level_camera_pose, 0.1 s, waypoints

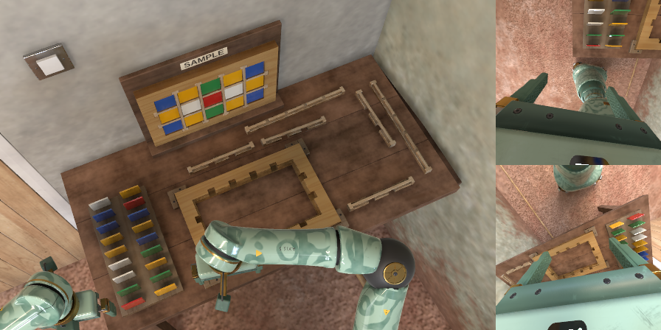R -61 1056 239, 0 100 0, -98 0 -20, 110. L -363 1071 153, 0 100 0, 98 0 20, 110. Base. Camera 1384, -2 91 42, 100 2 0
R485764310500600500402500480110 L409768288500600500598500520110 B500500500

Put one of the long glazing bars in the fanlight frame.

B525480513
